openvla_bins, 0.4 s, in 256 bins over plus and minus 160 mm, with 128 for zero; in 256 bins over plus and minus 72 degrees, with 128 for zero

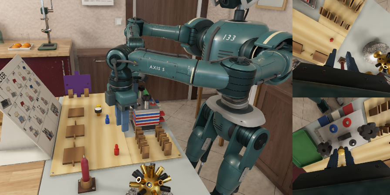R -47 -13 1005, -2 91 41, 7 41 -91, 20. L -74 82 720, -2 91 41, 49 37 -79, 31. Base. Camera 522, 2 -91 -41

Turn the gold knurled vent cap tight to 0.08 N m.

128 128 128 129 99 115 70 128 128 128 128 128 128 72 128 128 128
